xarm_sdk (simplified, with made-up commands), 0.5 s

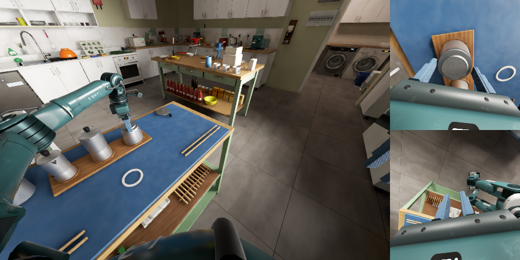R 330 -318 1092, -1 1 -100, -99 -11 1, 25. L 558 431 935, -2 0 -100, -78 -62 1, 84. Base. Head 11 39. Camera 114 16 1311, 77 15 -62, 19 -98 0
right.set_servo_cartesian([330.5, -317.6, 1091.7, 179.3, 0.4, -83.7])
right.set_gripper_position(191)
left.set_servo_cartesian([558.5, 430.6, 935.1, 179.5, 0.8, -51.5])
left.set_gripper_position(646)
base.move(0.0, 0.0, 0.0)
head.move(10.8, 38.5)

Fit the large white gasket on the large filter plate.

right.set_servo_cartesian([330.7, -317.5, 1091.7, 179.3, 0.4, -83.7])
left.set_servo_cartesian([557.0, 430.0, 949.4, 179.3, 0.8, -51.5])
left.set_gripper_position(701)
